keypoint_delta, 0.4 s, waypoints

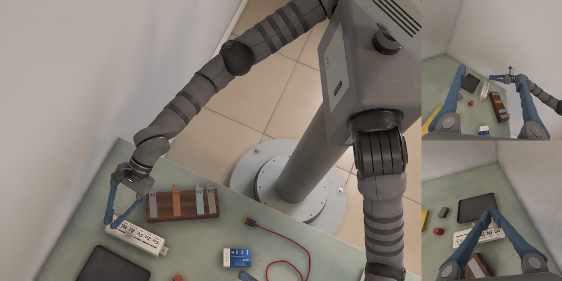R -182 1401 322, -42 57 -70, -85 1 52, 4. L 122 1185 90, -94 7 34, 29 -40 87, 124. Camera 2315, 6 93 37, 100 -6 0

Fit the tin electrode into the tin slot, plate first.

R500504500509500494491500506 L500500500
